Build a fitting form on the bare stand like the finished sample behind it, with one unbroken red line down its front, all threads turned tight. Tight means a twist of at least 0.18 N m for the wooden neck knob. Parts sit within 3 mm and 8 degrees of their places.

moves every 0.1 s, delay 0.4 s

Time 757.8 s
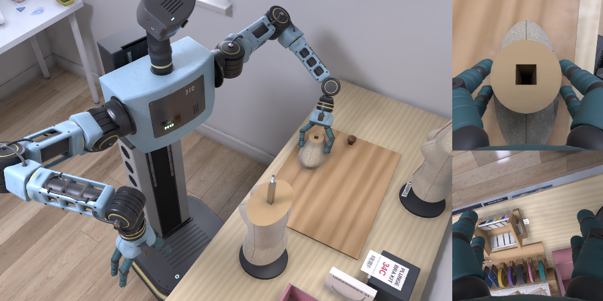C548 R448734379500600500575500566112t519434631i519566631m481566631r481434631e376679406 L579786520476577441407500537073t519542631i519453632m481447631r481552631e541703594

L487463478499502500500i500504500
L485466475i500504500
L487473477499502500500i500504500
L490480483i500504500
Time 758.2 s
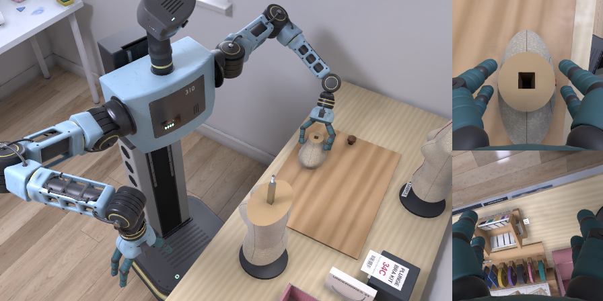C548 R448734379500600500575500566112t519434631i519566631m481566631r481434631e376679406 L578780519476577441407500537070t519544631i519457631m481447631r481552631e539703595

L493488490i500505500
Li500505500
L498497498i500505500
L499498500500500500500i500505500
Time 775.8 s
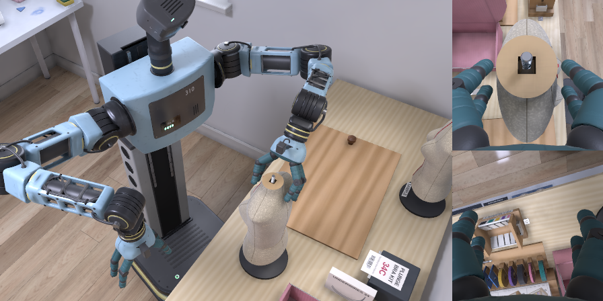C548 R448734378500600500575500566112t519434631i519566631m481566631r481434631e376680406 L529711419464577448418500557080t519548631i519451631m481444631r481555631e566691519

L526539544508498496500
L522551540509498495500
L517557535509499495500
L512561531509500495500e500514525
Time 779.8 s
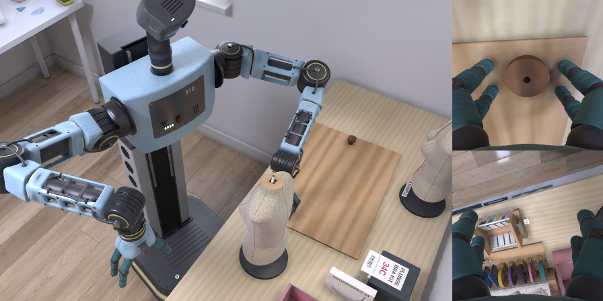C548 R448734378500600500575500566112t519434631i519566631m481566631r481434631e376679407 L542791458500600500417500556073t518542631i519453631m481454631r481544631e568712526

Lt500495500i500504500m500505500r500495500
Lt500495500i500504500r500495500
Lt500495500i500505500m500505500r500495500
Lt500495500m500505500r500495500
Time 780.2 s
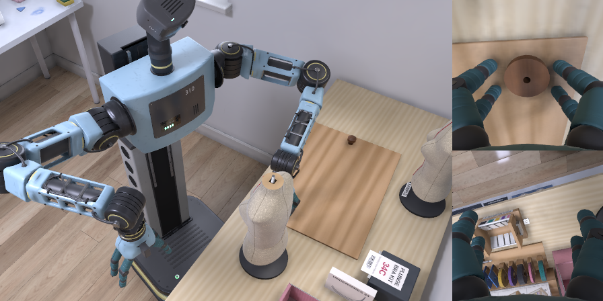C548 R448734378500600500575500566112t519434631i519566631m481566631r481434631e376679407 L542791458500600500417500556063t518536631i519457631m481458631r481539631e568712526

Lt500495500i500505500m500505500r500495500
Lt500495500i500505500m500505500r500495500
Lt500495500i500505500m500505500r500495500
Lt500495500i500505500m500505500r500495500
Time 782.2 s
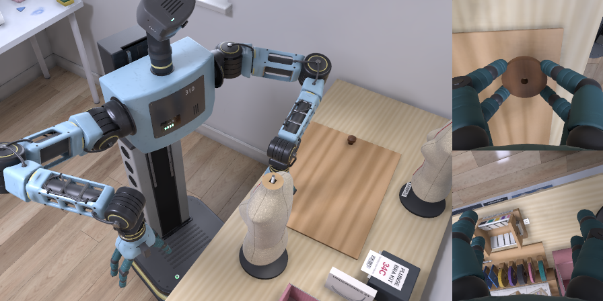C548 R448734378500600500575500566112t519434631i519566631m481566631r481434631e376679407 L539782461501600500417501555036t519521630i519469631m481470631r481523631e569708530

L498498503
hold
hold
hold
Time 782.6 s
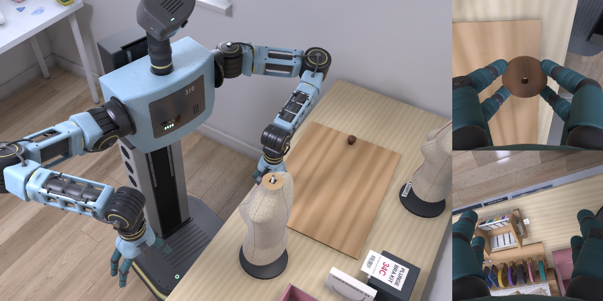C548 R448734379500600500575500566112t519434631i519566631m481566631r481434631e376679407 L534776468500600499416500555035t519521630i519470631m481471631r481523631e569706535

L500499501
R500496501e501495500 L500496501e500493498
R500489501e501489500 L500489501e500486498
R499481501e501481500 L500481501e500479498
R499472502e501475500 L499473501e500475499
R499467502e501471500 L499467501e500472499
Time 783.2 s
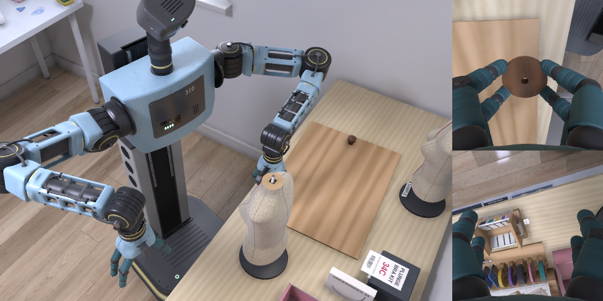C548 R448734379500600500575500566112t519434631i519566631m481566631r481434631e376679407 L534775468500600500416500555035t519521630i519470631m481471631r481523631e569706535

R500467502e501469500 L500468501e500471499
R500467501e502469500 L500468501e500470499
R500471501e502471500 L500471501e500472499
R500473501e501473500 L500473501e500474499
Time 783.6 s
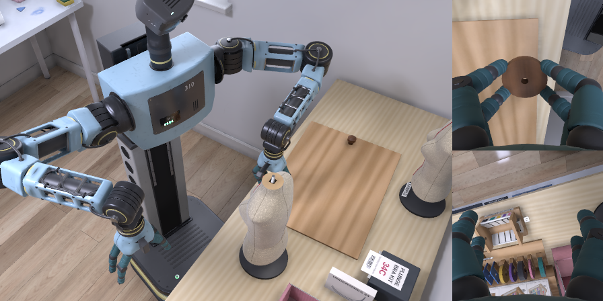C548 R448728379500600500575500566112t519434631i519566631m481566631r481434631e376675407 L534769468500600500416500555035t519521630i519470631m481471631r481523631e569701535

R499476501e501474499 L500476501e500476499
R499474501e501472499 L500474501e500474499
R499471501e501470499 L500471501e500472499
R500468502e501469500 L500469501e500469499
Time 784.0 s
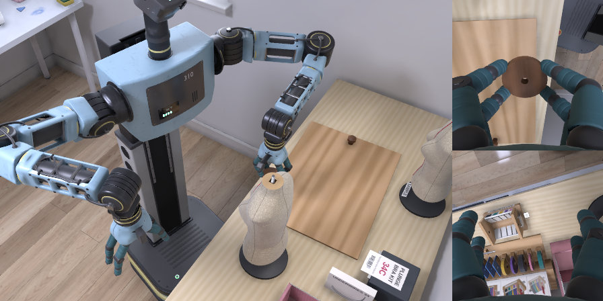C548 R448718379500600500575500566112t519434631i519566631m481566631r481434631e376666407 L534759468500600500416500555035t519521630i519470631m481471631r481523631e569691535

R500470502e501470500 L500471502e500471499
R500474502e501472499 L499474502e500473499
R499480501e501474499 L499480502e500476498
R499487501 L499487501
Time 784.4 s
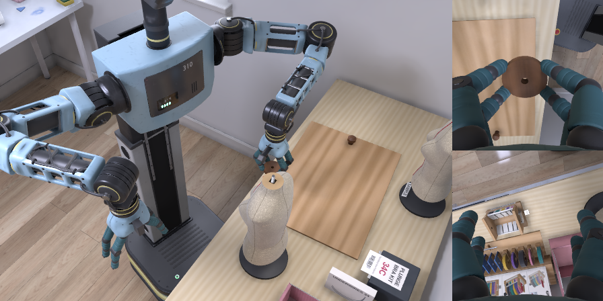C548 R448710378500600500575500566112t519434631i519566631m481566631r481434631e376657407 L534751468500600500416500555035t519521630i519470631m481471631r481523631e569683535

hold
hold
hold
hold
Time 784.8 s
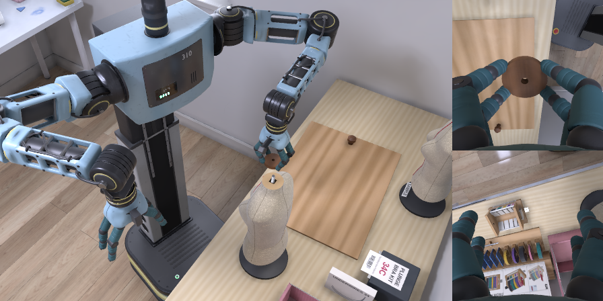C548 R448702379500600500575500566112t519434631i519566631m481566631r481434631e376648407 L534743468500600500416500555035t519521630i519470631m481471631r481523631e569674535

L500489498
L499479494
L499463488
L498452483
L497442477
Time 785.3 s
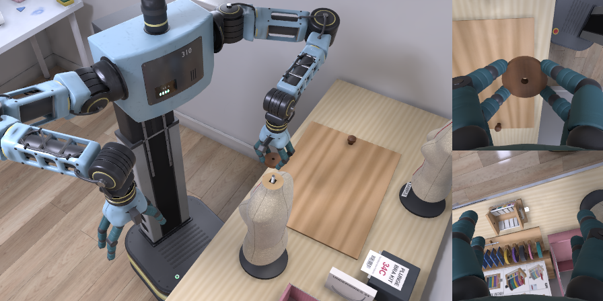C548 R448701378500600500575500566112t519434631i519566631m481566631r481434631e376646407 L534743468500600500416500555035t519521630i519470631m481471631r481523631e569672535

L496438472
L496436468e492472468
L495437464t499485495i501526492m501526491r501477491e489471464
L495439460500500499500e485471459
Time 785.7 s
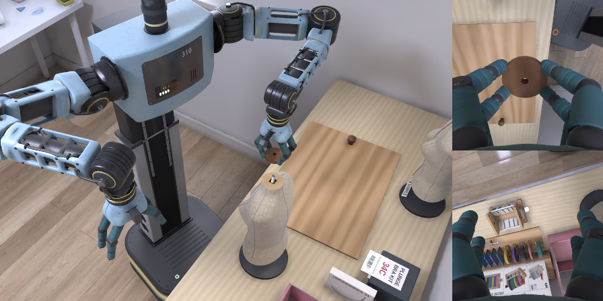C548 R448701379500600500575500566112t519434631i519566631m481566631r481434631e376646407 L534731464500600500416500554035t519521630i519470631m481471631r481523631e569669532

L494442456e481472456
L493447451i501526492m501526491r501477491
L492453447i501526492m501526491r501477491
L491462443i501526492m501526491r501477491
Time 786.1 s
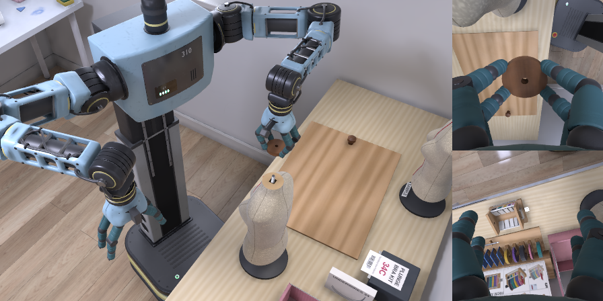C548 R448701378500600500575500566112t519434631i519566631m481566631r481434631e376646407 L533712453500600500416500554035t519521630i519470631m481471631r481523631e567661524

L490473441i501526492m501526491r501477491
L490487446i501526492m501526491r501477491
L490498453i501526492m501526491r501477491
L492505465i501526492m501526491r501477491
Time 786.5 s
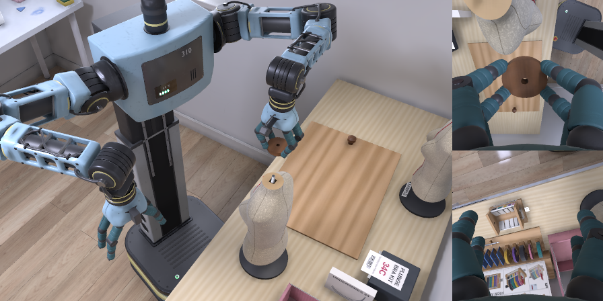C548 R448701378500600500575500566112t519434631i519566631m481566631r481434631e376646407 L531695438500600501416500554035t519521630i519470631m481471631r481523631e561653509

L495507476i501526492m501526491r501477491
L498506487i501526492m501526491r501477491
Li501526492m501526491r501477491
Li501526492m501526491r501477491
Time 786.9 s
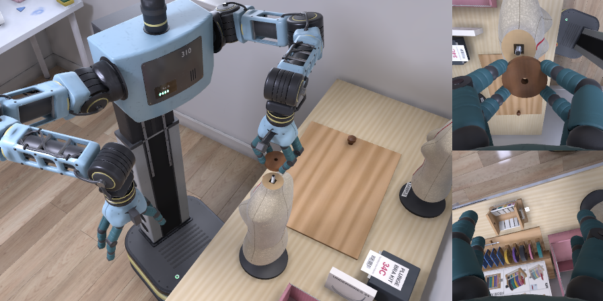C548 R447701378500600500575500566112t519434631i519566631m481566631r481434631e376646407 L527691420500600501416499555035t519521630i519470631m481471631r481523631e549650494

Li501526492m501526491r501477491
Li501526492m501526491r501477491
Li501526492m501526491r501477491
Li501526492m501526491r501477491
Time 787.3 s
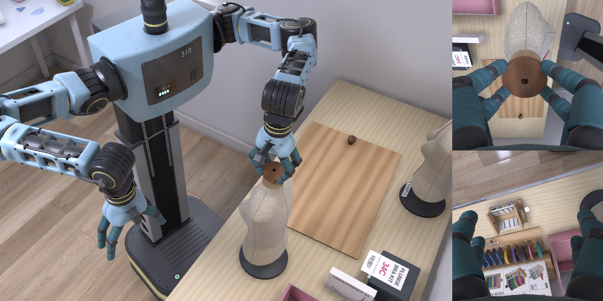C548 R448701378500600500575500566112t519434631i519566631m481566631r481434631e376646407 L526693415500600500416500554035t519521630i519470631m481471631r481523631e545651489

L500502502i501526492m501526491r501477491
L499504502i501526492m501526491r501477491
L499506502i501526492m501526491r501477491
L500507502500501499500i501526492m501526491r501477491
L500507502i501526492m501526491r501477491
L500506502i501526492m501526491r501477491
L500506502500500500500i501526492m501526491r501477491
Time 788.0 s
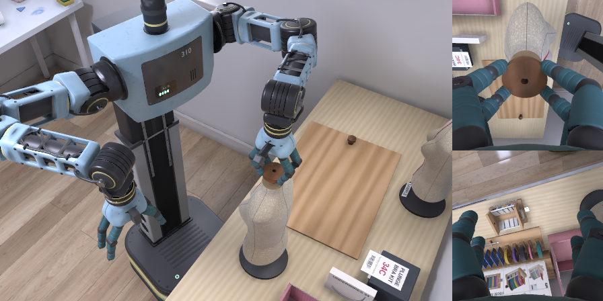C548 R448701378500600500575500566112t519434631i519566631m481566631r481434631e376646407 L526693415501600500416500554035t519521630i519470631m481471631r481523631e545652489

L500506503i501526492m501526491r501477491
L500506502i501526492m501526491r501477491
L500506502i501526492m501526491r501477491
L500506502i501526492m501526491r501477491
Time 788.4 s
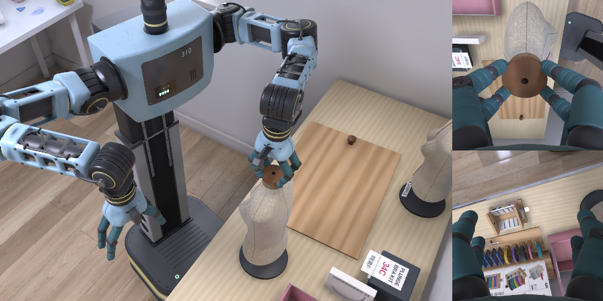C548 R448701378500600500575500566112t519434631i519566631m481566631r481434631e376646407 L526696415501600500417501555035t519521630i519470631m481471631r481523631e545653489

L500506502i501526492m501526491r501477491
L500505502i501526492m501526491r501477491
L500505502i501526492m501526491r501477491
Lt500486496i501526493m501526492r501477491
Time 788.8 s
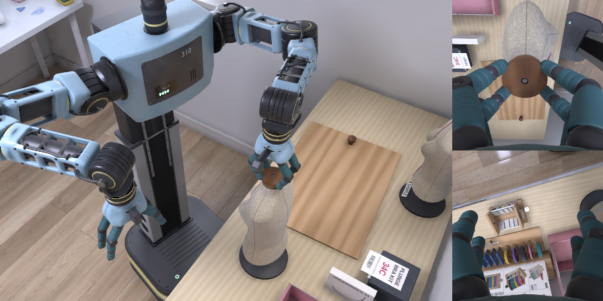C548 R448701378500600500575500566112t519434631i519566631m481566631r481434631e376646407 L526698415501600500416501555035t519521630i519470631m481471631r481523631e546654489

Li501526493m501526492r501477491
Li501525492m501526491r501477491
Lt499485495i501525492m501525491r501477491
Li501525492m501525491r501477491
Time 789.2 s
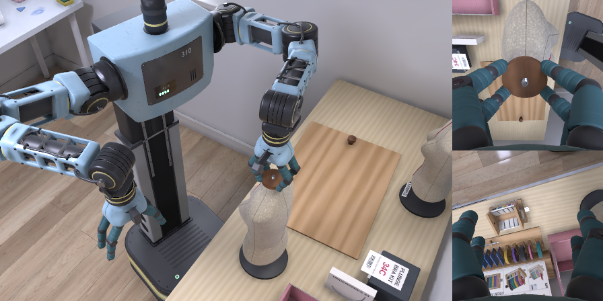C548 R448701378500600500575500566112t519434631i519566631m481566631r481434631e376646407 L526700415501600500416501555035t519521630i519470631m481471631r481523631e546655489

Li501525493m501525492r501477491
Lt500489497i501519495m501519495r501482494
Lt500496499i500507499m500507499r500494498
L500497502t500501500i500499500m500499500r500501500
L500489502t500503500i500497500m500497500r500503500e496492499
L501479503t500505500i500495500m500495500r500505500
L504470508500499500500t500516500i500488500m500488500r500514500
L510468517500497500500t500515500i500490500
L520481532500495500500t500510500i500496500m500496500r500509500
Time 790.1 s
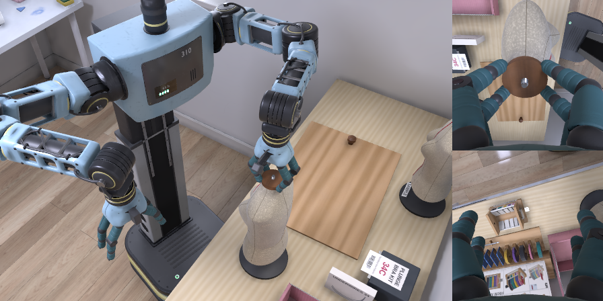C548 R448701378500600500575500566112t519434631i519566631m481566631r481434631e376646407 L526700415501600500416501555037t519523631i519469631m481470631r481524631e546655489

L530497545500493501500i500502500m500501500
L537513554501492501500e540507548
L540522558501491501500
L540527558501490500500
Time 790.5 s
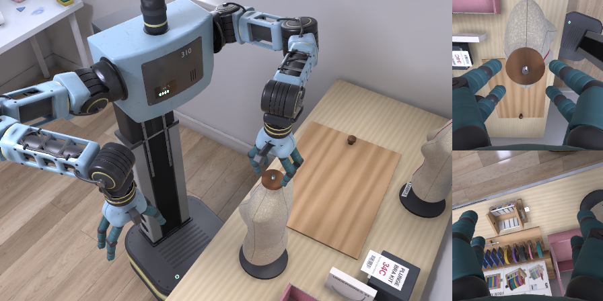C548 R447701378500600500575500566112t519434631i519566631m481566631r481434631e376646407 L527694416501600500416501555054t519532631i519462631m481463631r481532631e546651490

L539529557501490500500
L538531556501489500500
L538533555501489501500
L539535554501488501500e515518558
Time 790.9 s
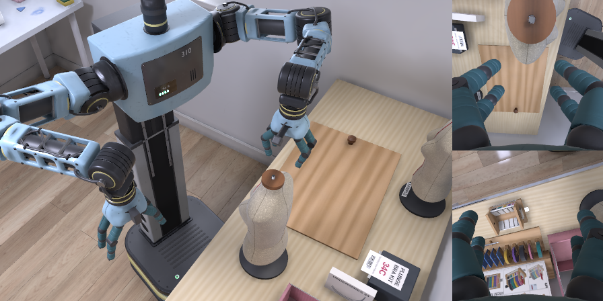C548 R448701378500600500575500566112t519434631i519566631m481566631r481434631e376646407 L536693429501600500413501549061t519538631i519461631m481461631r481538631e558652504

L539537554501488501500e510517556
L539538552501487500500e506517555
L538539551501487500500e502517552
L538540549501486500500e499517548
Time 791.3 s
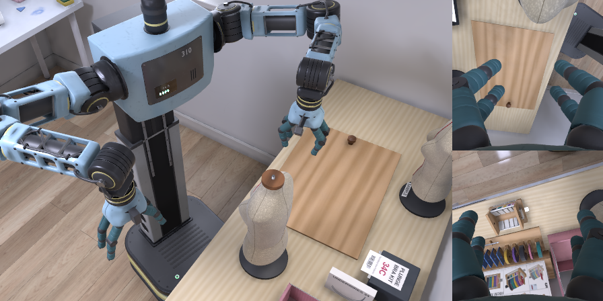C548 R448701378500600500575500566112t519434631i519566631m481566631r481434631e376646407 L548701446501600500408501539061t519538631i519462631m481462631r481538631e566658522

L538541549501485500500e496517545
L538542548500483500500e493514544
L537543547500482499500
L537544546500480499500
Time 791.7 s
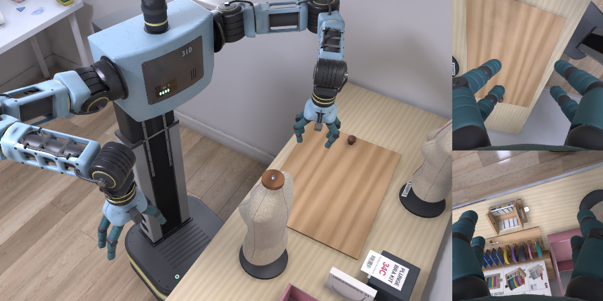C548 R448701379500600500575500566112t519434631i519566631m481566631r481434631e376646407 L562715464500600500403500524061t519538631i519462631m481462631r481538631e569663540

L537544545500479499500
L537545545500477499500
L537545545500476499500
L536545546500474499500
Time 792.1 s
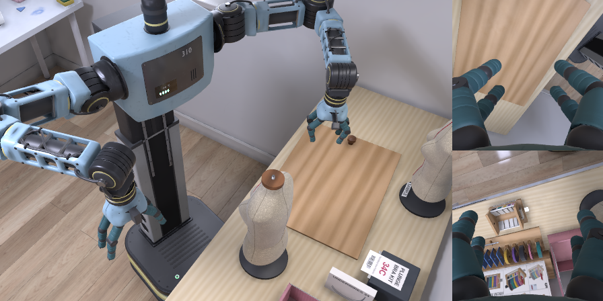C548 R448701379500600500575500566112t519434631i519566631m481566631r481434631e376646407 L574728479499600501400499507060t519538631i519462631m481462631r481538631e567668555

L536544546500472499500
L536543547500471499500
L536542548500469499500
L536541549500468499500
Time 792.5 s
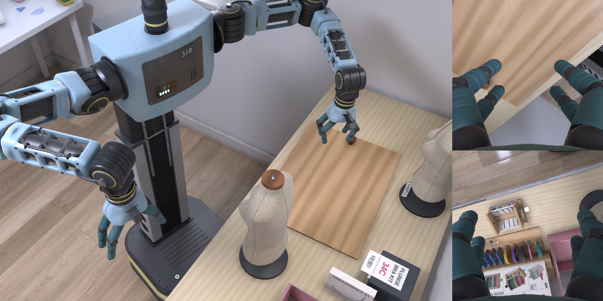C548 R448701379500600500575500566112t519434631i519566631m481566631r481434631e376646407 L586742492499600500402499483060t519538631i519462631m481462631r481538631e564672564

L536539550500467499500
L536537550500467499500
L534534549500468499500
L530529545500471499500
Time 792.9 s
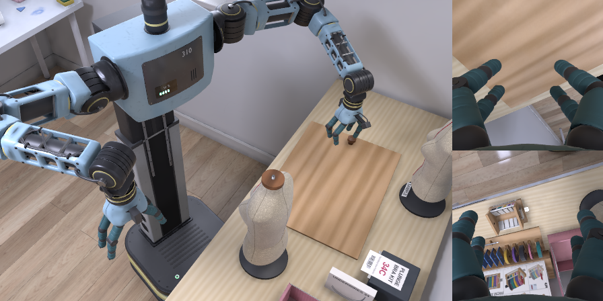C548 R448701379500600500575500566112t519434631i519566631m481566631r481434631e376646407 L598756507499600500412499453060t519538631i519462631m481462631r481538631e562674569

L525524538500475499500e504506491
L518518528500482499500
L512513519500488499500
L506508511501493499500
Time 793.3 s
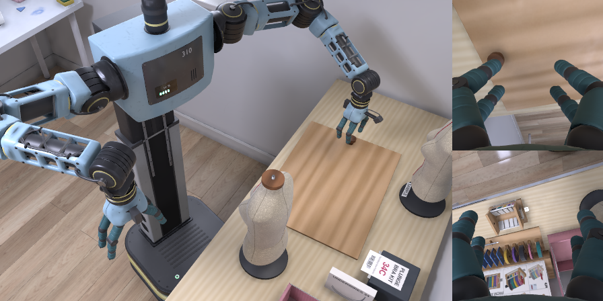C548 R448701379500600500575500566112t519434631i519566631m481566631r481434631e376646407 L610769522499600500433499425060t519538631i519462631m481462631r481538631e562676569

hold
L500501502
hold
hold
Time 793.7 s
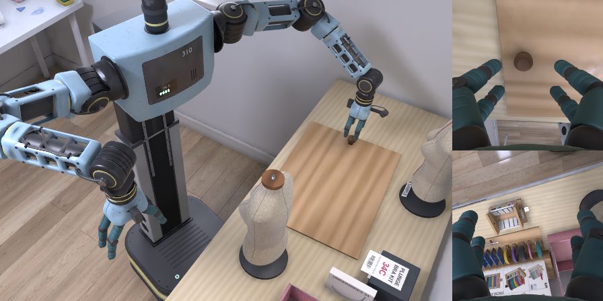C548 R448701379500600500575500566112t519434631i519566631m481566631r481434631e376646407 L616775532499600500451499413060t519538631i519462631m481462631r481538631e563678567

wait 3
L498499499
hold
L498499499
hold
hold
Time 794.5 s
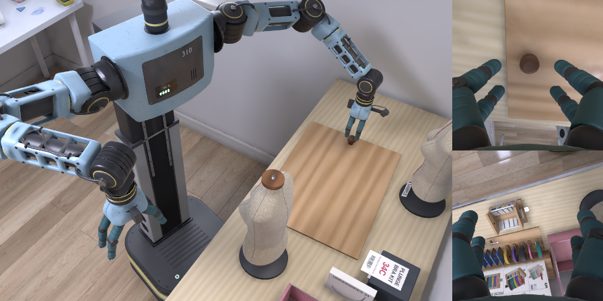C548 R448701379500600500575500566112t519434631i519566631m481566631r481434631e376646407 L617777534500600500455500411060t519538631i519462631m481462631r481538631e563679566

hold
L499505500t500495500i500505500m500505500r500495500
L499511500
L499517500499500499500t500495500i500505500m500505500r500495500
L499519500t500495500i500505500m500505500r500495500
